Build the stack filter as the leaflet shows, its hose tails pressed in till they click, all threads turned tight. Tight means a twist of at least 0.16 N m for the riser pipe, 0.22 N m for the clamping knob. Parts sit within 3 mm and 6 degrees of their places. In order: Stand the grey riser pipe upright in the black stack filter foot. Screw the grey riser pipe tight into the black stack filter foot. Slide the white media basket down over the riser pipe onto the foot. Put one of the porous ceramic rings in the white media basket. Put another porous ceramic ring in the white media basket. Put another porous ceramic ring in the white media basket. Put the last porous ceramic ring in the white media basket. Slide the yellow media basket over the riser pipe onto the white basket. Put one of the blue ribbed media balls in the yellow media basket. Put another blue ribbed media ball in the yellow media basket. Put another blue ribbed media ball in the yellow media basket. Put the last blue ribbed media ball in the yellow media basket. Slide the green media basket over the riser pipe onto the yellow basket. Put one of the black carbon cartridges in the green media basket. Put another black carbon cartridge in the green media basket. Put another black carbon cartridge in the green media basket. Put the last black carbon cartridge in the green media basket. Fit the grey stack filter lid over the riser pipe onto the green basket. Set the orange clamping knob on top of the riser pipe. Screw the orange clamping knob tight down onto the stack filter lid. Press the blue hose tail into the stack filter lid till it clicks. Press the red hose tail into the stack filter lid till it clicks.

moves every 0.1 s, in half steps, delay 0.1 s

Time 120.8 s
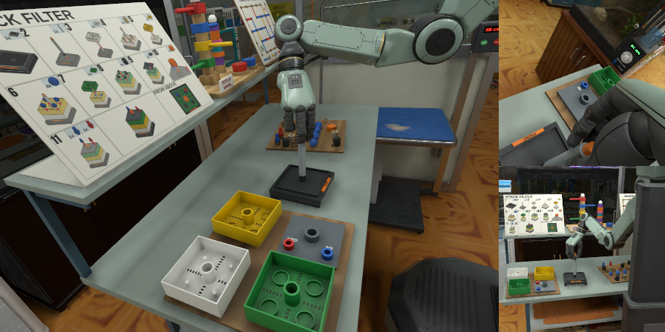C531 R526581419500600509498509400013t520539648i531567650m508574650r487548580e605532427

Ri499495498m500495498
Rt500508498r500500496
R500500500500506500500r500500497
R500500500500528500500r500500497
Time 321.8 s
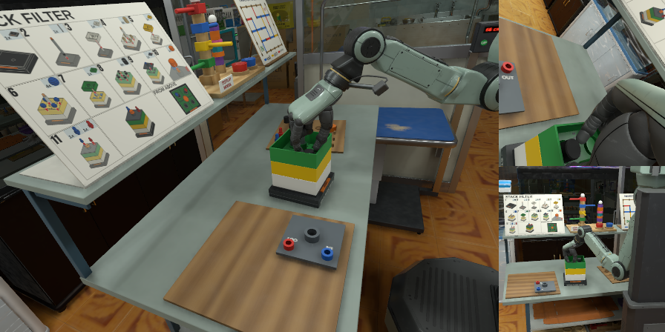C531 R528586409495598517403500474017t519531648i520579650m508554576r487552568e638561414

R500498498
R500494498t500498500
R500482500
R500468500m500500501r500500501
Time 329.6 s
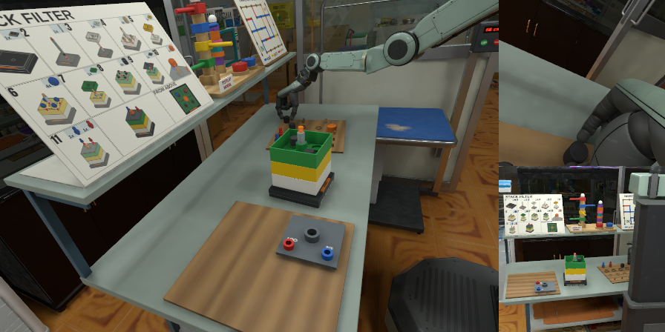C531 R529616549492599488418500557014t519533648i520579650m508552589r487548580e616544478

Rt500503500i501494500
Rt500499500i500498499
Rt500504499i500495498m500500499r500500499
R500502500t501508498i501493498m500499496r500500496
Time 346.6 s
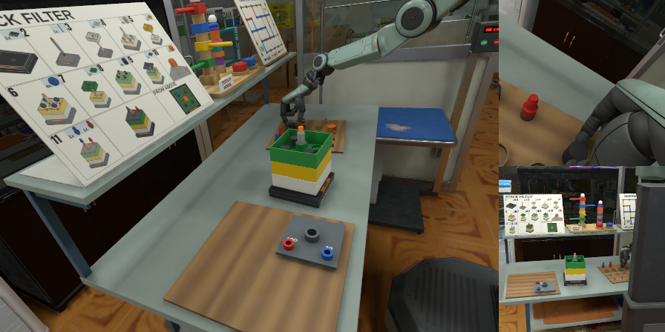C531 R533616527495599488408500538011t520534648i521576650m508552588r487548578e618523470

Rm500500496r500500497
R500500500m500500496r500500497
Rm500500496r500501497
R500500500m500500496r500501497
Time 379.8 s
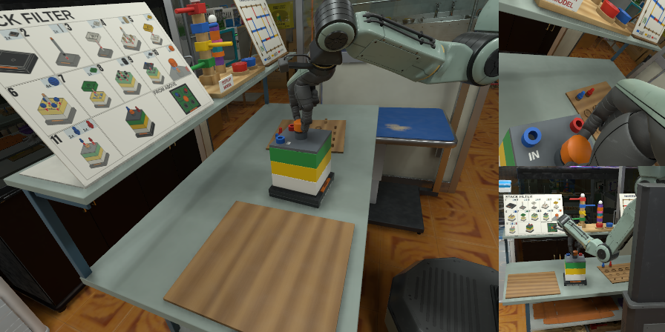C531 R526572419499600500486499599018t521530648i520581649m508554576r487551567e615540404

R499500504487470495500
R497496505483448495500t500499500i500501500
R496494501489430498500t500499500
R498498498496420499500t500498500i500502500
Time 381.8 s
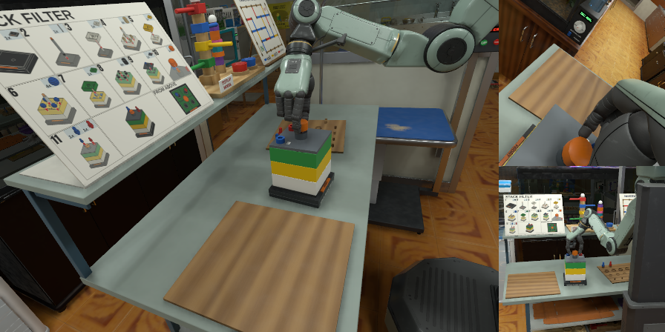C531 R525572419503600509469509405026t520525649i520587650m508552589r487548580e608535427

R500500500500470500500t500502500i500498500m499500501r500501500
Rt500504500i500497500r500500501
Rt500498501i500498501
Ri500497500
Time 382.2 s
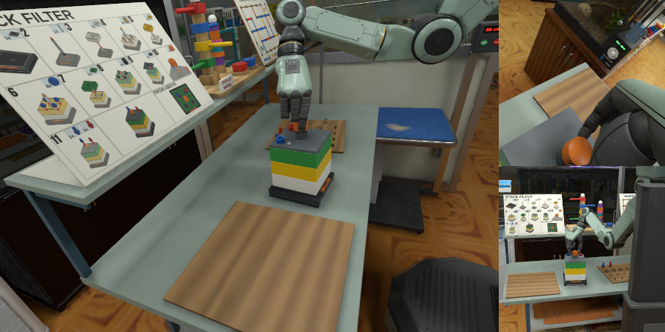C531 R525572419501600509489509401022t520528648i520585650m508552589r487549579e605532428

Ri500496500
Ri500495500
hold
Ri500498500
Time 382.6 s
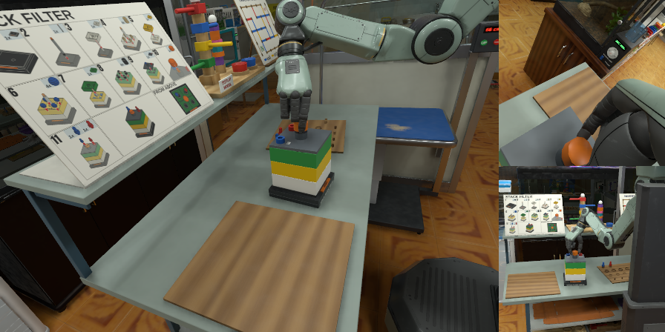C531 R525572418501600509488509401021t520526649i520581650m508552590r487548580e605532428

Rt500506499i500496499m500500499r500500499
Rt500511498i501492498m500500497r500500496
Rt501515497i502488497m501500496
R500498500500506500500m500500496r500500496
R500498500500528500500i502487497m500500496r500500497
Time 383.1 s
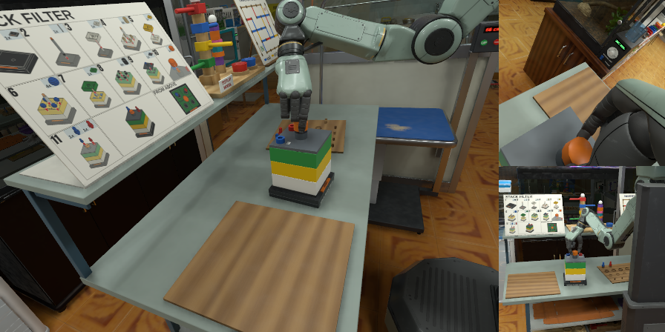C531 R525572419501600509487509401018t520529649i521580650m508552586r487548577e605532428

R500500500500552500500m500500496r500500497
R500498500500570500500m500500496r500500497
R500498502500580500500i501489497m500500496r500501497
R500500502500582502500i501487497m500500496r500501497
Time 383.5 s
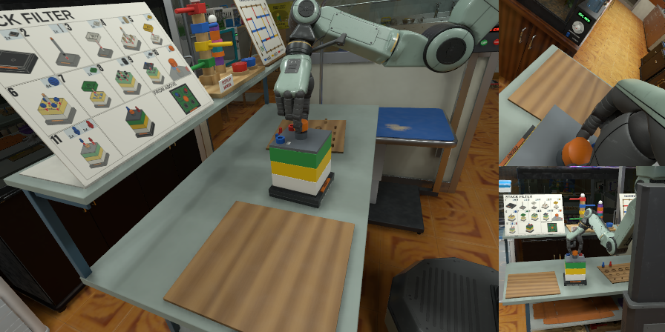C531 R525572419505600507448509415018t519529649i521580650m508552581r487548573e612538427

R500498502502582502500m500500496r500501497
R500498502502582500500i502488497m500501497r500501497
R500500502500578500500i502487497m500501498
R501500504502578500500
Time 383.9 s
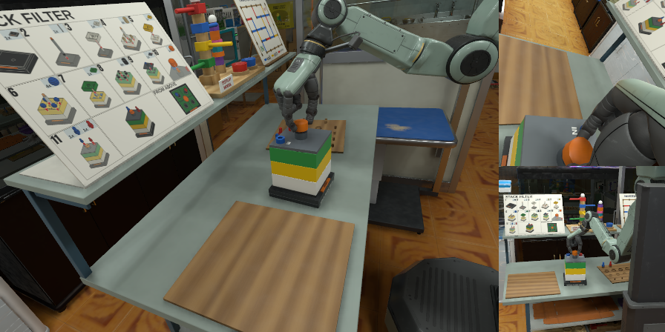C531 R525572419509600503408509461018t519530648i520580650m508553577r487550569e623545422

R501498504502576500500t503512498m500501499r500502499
R502498502502576500500
R502500502502576500500
R503500504502576500500
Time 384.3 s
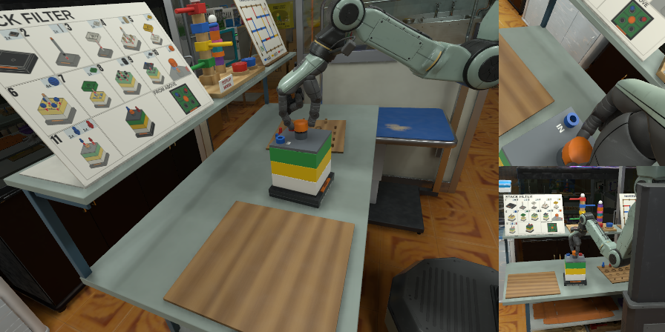C531 R525572419509600498402509518018t520530649i520580650m508554576r487552568e629548417

R503500504502578500500
R502500502502578498500
R504500501502578498500
R504500501502580498500
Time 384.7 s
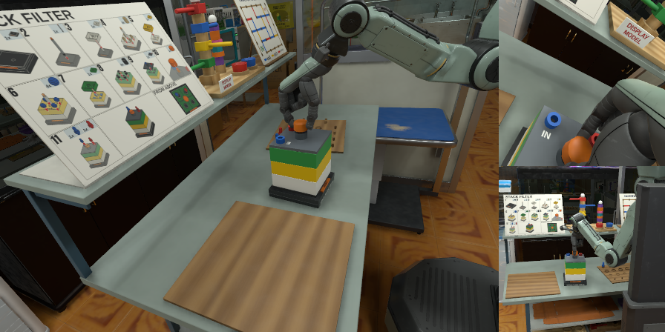C531 R525572419506600494429509569018t521530649i521580650m508554576r487552568e626547412

R504500501502574498500
R504500501500564498500
R504500501500540498500
R502500500500516498500
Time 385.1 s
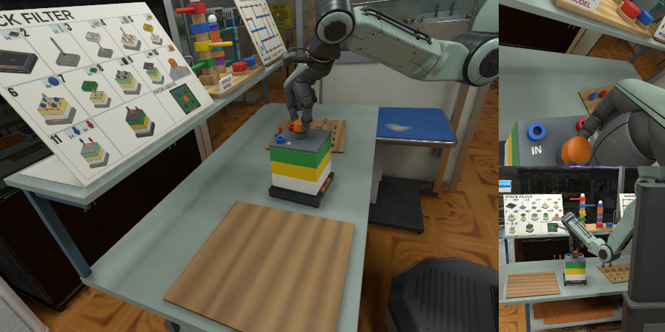C531 R525572419502600492472509596018t521530649i521580650m508554576r487552568e618542407

hold
hold
R502500500500498500500t500507498i501492498
R502500500500492500500t500501500i500499500
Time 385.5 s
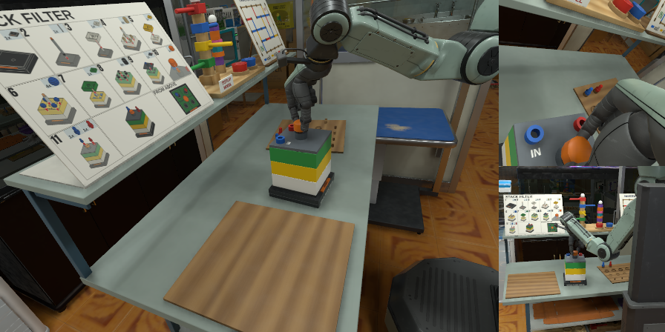C531 R525572419502600492476508597018t521530649i521580650m508554576r487552568e616541407

R502500500500470500500t500499500i500501500
R502500500498448500500
R500500500498432500500t499499500i500501500
R498498498500422500500
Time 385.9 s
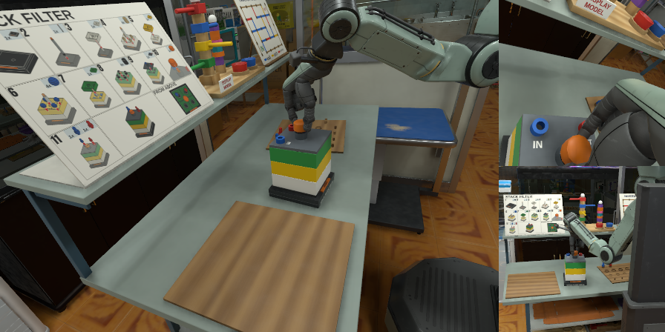C531 R525572419505600493451509587021t522528649i520583651m508554576r487552568e620543408

R497498496500420500500t500496500i500503500
R497500496498422500500t499495500i499506499m500499506r500498505
R500500498498422500500t499497500m500499507r500499506
R500498500498424502500i500503500m500500507r500499506
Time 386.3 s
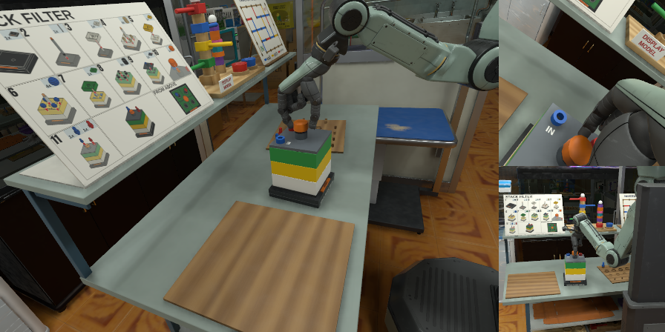C531 R525572419509600497411510544027t521524649i520587650m508553579r487551570e627547413

R500500500498426502500t499500500m500500507r500499506
R500500500498426500500i500499500m500499506r500498505
R500500498500424500500m500499505r500498505
R500500498500422500500
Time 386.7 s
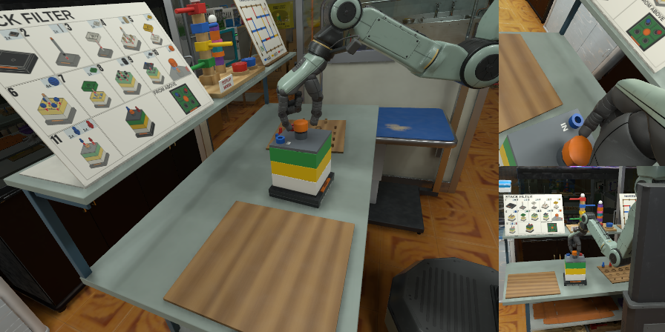C531 R525572419509600502401509488028t520524649i520589650m508552587r487549578e628547418

R500500500498422500500
R500500500498422498500
R500500500500420498500
R502500500500416500500
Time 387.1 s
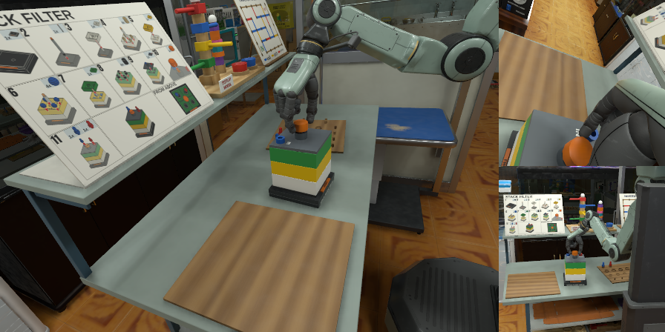C531 R525572419507600507425509434028t520524649i519589650m508552589r487548580e621544423

R502500500498414498500t500502500i500499500
R500500498500422498500i500498500
R500498500500434498500t500506499i501494499m500500499r500500499
R502498500500460498500t499503500i500498500m500500501r499500500
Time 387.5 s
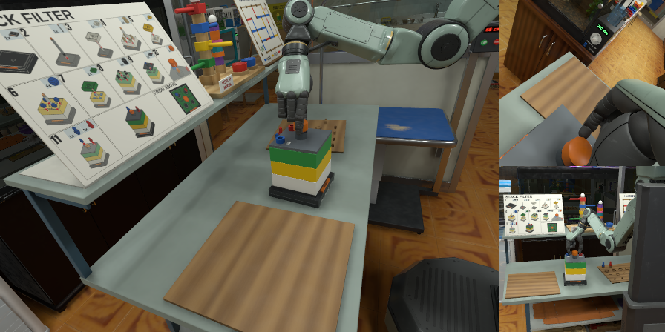C531 R525572418502600509476509403025t520525649i520588650m508552589r487548580e609536427

Rt499505500i500496500r500500501
R502500500500498500500t500499500r500500501
Rt500499500i500496500
Ri500496500
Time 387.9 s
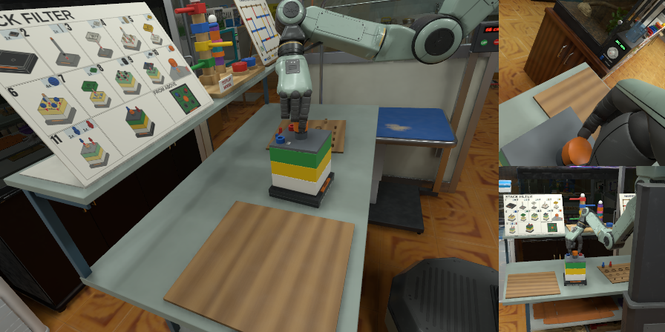C531 R525572419501600509488509401021t520528649i520584650m508552590r487548580e605532428

Ri501495500
Rt500503499i500498499r500500499
Rt500508499i500495499m500500498r500500497
Rt501511498i501493498m500499496r500500496
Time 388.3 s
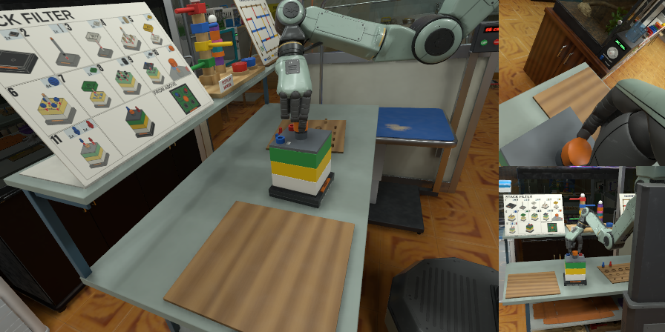C531 R525572418501600509488509401021t520527649i520582650m508552590r487548580e605532428

Ri501492498
R500500500500520500500i501490498m500500496r500500496
R500500500500546500500t500509498m500500496
R500498500500566500500t500510498i501490498m500500496r500500497
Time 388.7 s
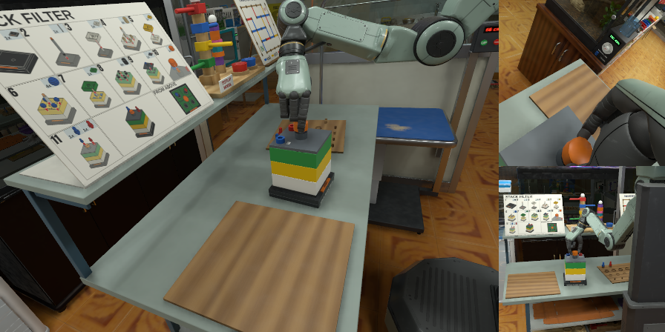C531 R525572419502600509477509403018t520529649i520581650m508552585r487548575e606533428

R498500500500578500500t501512498i502489498m500500496r500501497
R498500502500582500500t502513497i502488497m500500496r500501497
R498500502500582502500m500500496r500501497
R500500502502582502500m500501497r500501497
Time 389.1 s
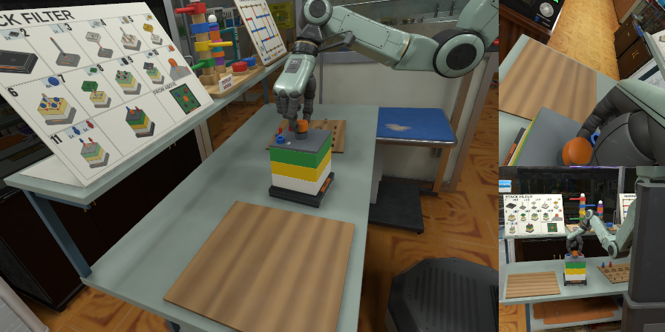C531 R525572419507600506427509432018t519530648i521581650m508552580r487549571e617541425

R500498502502580500500t502512498m500501498
R500500502500578500500
R500500502500578500500m500502498r500502499
R502500502502576500500
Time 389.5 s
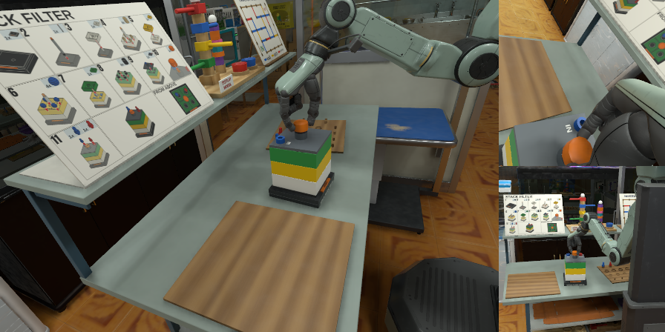C531 R525572419509600501401509485018t519530649i521582650m508553577r486550569e627547420

R502500502502574500500
R502500502502576500500
R502500502502578500500
R502500502502578498500
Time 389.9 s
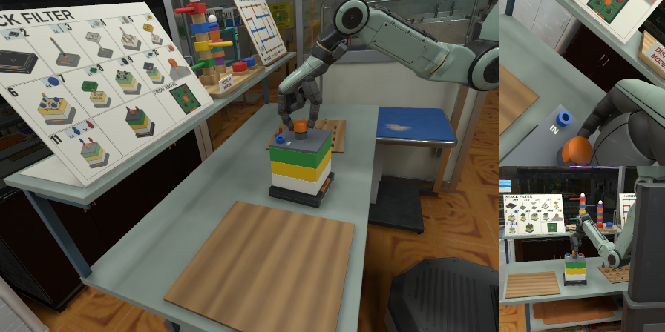C531 R525572419508600496410508542019t520530649i521582650m508554575r486552568e629548415

R503500504500578498500
R502500502500580500500
R504500501502576500500
R504500501502568498500
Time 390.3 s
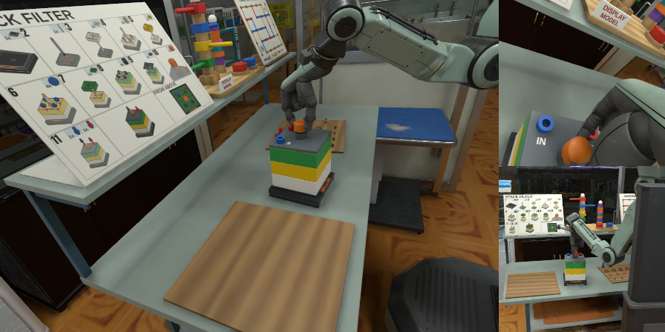C531 R525572419504600493449508586019t520530649i521582650m508554575r486552568e623545410

R504500501500548498500t500506499i500494499
Rt499500500i499500500
R502500500500488498500i500501500
R502500500500460498500t500499500
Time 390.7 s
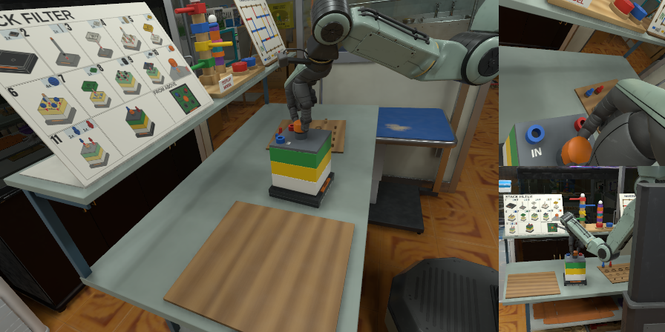C531 R525572419502600492474508596021t520529649i520583650m508554575r486552568e617541407

R502500500500440500500i501500500
R500500498500426500500t500499500i500501500
R498500498500420500500t500496500i500504500
R498500498498418502500i500504500
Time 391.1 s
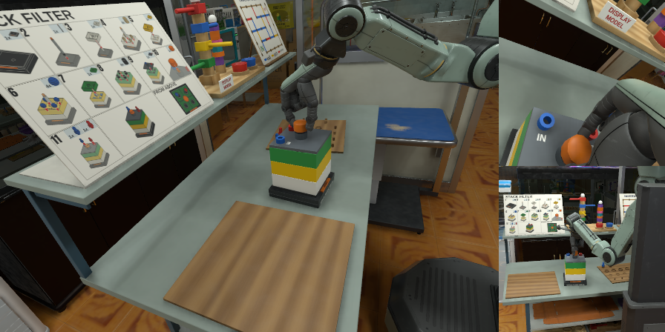C531 R525572419508600495428509568023t520528649i520585650m508554575r486552568e625546411

R498498500498420502500t500496500m500499502r500499502
R500498500498422500500i499501500m500499507r500498506
R500498498498424500500t499499500r500497508
R500500498498426502500m500500507r500498508
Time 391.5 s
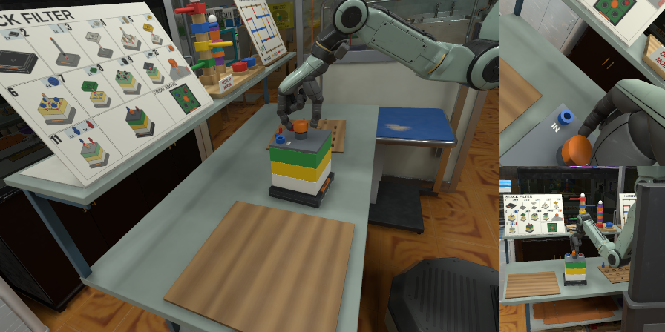C531 R525572419510600499403510523027t520524649i520588650m508553580r487550572e629548415

R500500498498426502500m500500507r500499506
R500500498498424500500m500499506
R500498498498422500500m500500503
R500498500498420500500m500500502r500500501
